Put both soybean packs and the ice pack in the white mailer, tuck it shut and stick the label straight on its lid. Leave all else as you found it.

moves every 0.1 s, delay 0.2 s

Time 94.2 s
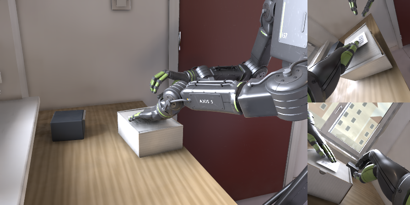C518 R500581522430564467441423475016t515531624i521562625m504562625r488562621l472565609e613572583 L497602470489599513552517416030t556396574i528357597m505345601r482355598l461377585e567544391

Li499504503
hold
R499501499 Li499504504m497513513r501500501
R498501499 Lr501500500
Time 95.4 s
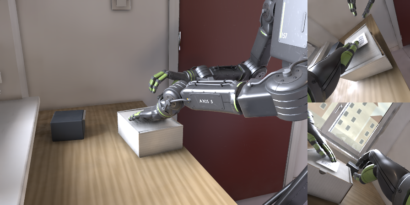C518 R499581523432565468440424475038t515521625i521574625m504573625r488575622l472575610e611571585 L498602470487598516551520417026t556396574i526361600m502349605r483357600l461377585e568545390

R481487527505502490500i500503499l501502500e469463534 L498520518504500502500i501495495m501507506r499498497
R478486532506503488500l501502500 L500529509i501495495m502505504r499497496
R479488530505504488500l500502500 L503527502m502506505r499497497
R482489526504503490500l500502499 L504518499m503508507r500499498
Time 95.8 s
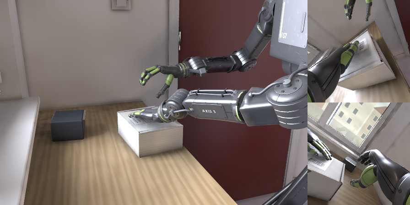C518 R492577533440575474430434472070t515504624i521589625m504589626r488590622l473589609e597555599 L496605477481594527550533420027t556396574i526359599m500350606r483357601l461377585e570551395

R487492519504502493500 L506502500m504509510r500503503
R491494513503501496500 L509487502m504511511r500502501
R496497506501501498500 L524487509m505510510r500501501
R501497501 L539496515m505506506
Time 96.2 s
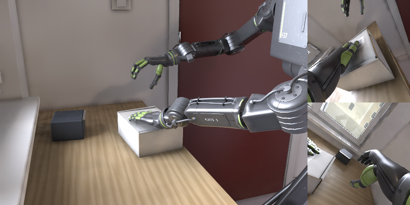C518 R485573544449584482421446472070t515504624i521589625m504589625r488590622l473591608e590543605 L497606478480594527550534420030t556396574i527356596m501347602r482355598l461377585e570550394

L534512513m504505504e509509498
L518524505m503504504
L509523501m503504504
L506515499
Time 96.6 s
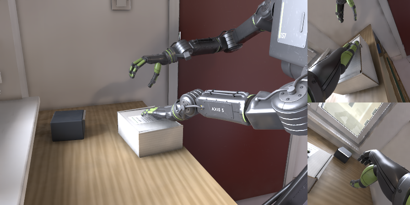C518 R485573545450585482420447472070t515504624i521589625m504589625r488590622l473591608e590543605 L508606483481595526550532420029t556396574i527357597m503348603r482355597l461377585e573553392

L506500498i501501502m505509510
L507485495r501503504
L511485483i500502503m504510510r501503504
L515494470i500501501m502506506r500501501
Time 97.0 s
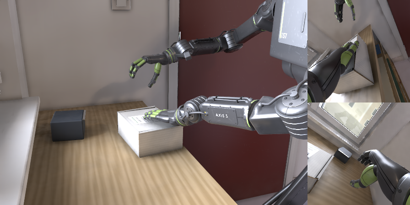C518 R484573545450585482420447472070t515504624i521589625m504589625r488590622l473591608e590543605 L509607483481595527550533420031t556396574i527355595m505346601r482354596l461377585e574553391

L513511474m500504504
L508524487m499503503r500499499
L503522494m499503503
Lm498507508
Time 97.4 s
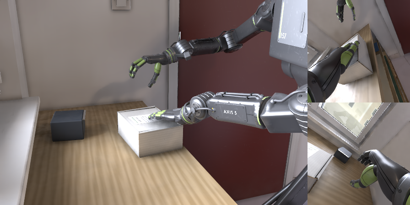C518 R485573544450585482420447472070t515504624i521589625m504589625r488590622l473591608e590543605 L513606474482595526550531419030t556396574i527357597m508347602r482355598l461377585e578551384

L501499496m497508510r500502503
L497485494m497510511
L480485488i499503504m497508509
L464494483i500501501m497506506r500500499
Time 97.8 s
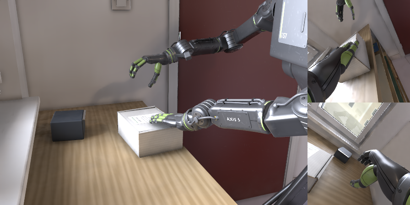C518 R485573545450585482420447472070t515504624i521589625m504589625r488590622l473591608e590543605 L513607473481595526549532419031t556396574i527356596m507345601r483353596l461377585e578550383

L470510486m498504504
L486523492
L497522496i500499499m497505505r499500500
L501515497r498500500
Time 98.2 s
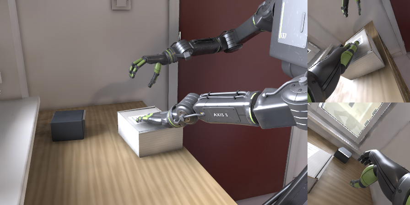C518 R485573544450585482420447472070t515504624i521589625m504589625r488590622l473591608e590543605 L501606468482595526549531419030t556396574i527357597m506346602r483355598l461377585e574548386

L501500498i499502503
L501485497m496509510r498501501
L502481494i500502503m496509510r499501500
L506483490i500501500r500498497e499485488
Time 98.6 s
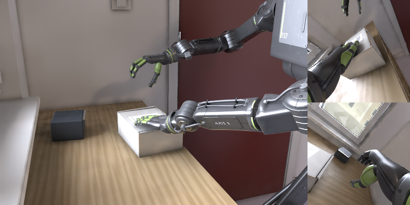C518 R485573545450585482420447472070t515504624i521589625m504589625r488590622l473591608e590543605 L501606468481595526549533419030t556396574i527356596m505347602r482354597l461377585e574547385

L514481485499498499500i500499499m501497497r500498498
L519477479500496499500i500498497m502494494r500497496
L525478477500492497500i500498498m502494494r500498497
L530480478501489496500i500498498m501497496
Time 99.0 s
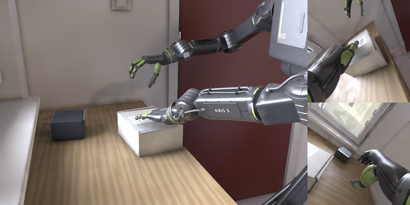C518 R485573545450585482420447472070t515504624i521589625m504589625r488590622l473591608e590543605 L505598463482596524552529420027t556396574i526357598m502351607r482355598l461377585e577540377

L533482479501486496500m501499498r501501501
L533483480501485496500m501498497
L531483481501485496500m500497497r500501501
L529484482501486496500
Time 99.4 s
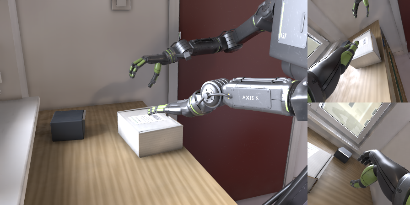C518 R485573544450585482420447472070t515504624i521589625m504589625r488590622l473591608e590543605 L518590453483596522567527431029t556396574i526356597m504349605r482354597l461377585e591538366

L523488486500490497500
L515492491500494498500m500499498
L507496495500497499500m500500499
L503499498m500501500
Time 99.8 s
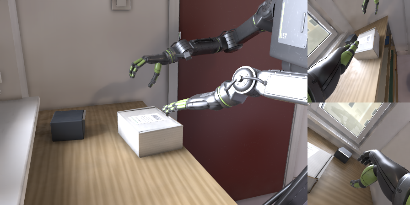C518 R485573544450585482420447472070t515504624i521589625m504589625r488590622l473591608e590543605 L529584446483597519579525444030t556396574i526356597m504346602r482355597l461377585e601537361

hold
hold
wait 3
R502498500
hold
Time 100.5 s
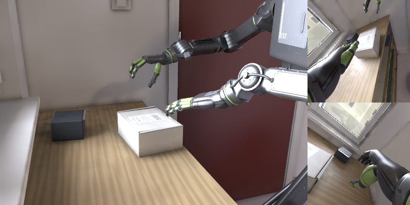C518 R485573544450585482420447472070t515504624i521589625m504589625r488590622l473591608e590543605 L530584445484597519580524446030t556396574i526356597m504347602r482355597l461377585e602536360

hold
hold
hold
hold
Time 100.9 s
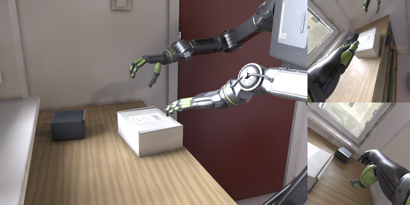C518 R485573544450585482420447472070t515504624i521589625m504589625r488590622l473591608e590543605 L530584445484597519580524446030t556396574i526356597m504347602r482355597l461377585e602536360

hold
hold
hold
hold
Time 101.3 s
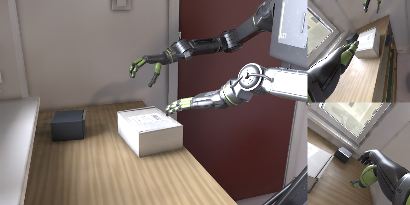C518 R485573544450585482420447472070t515504624i521589625m504589625r488590622l473591608e590543605 L530584445484597519580524446030t556396574i526356597m504347602r482355597l461377585e602536360

hold
hold
hold
hold
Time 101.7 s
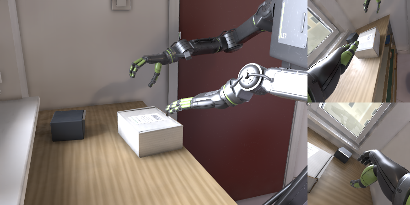C518 R485573544450585482420447472070t515504624i521589625m504589625r488590622l473591608e590543605 L530584445484597519580524446030t556396574i526356597m504347602r482355597l461377585e602536360

done
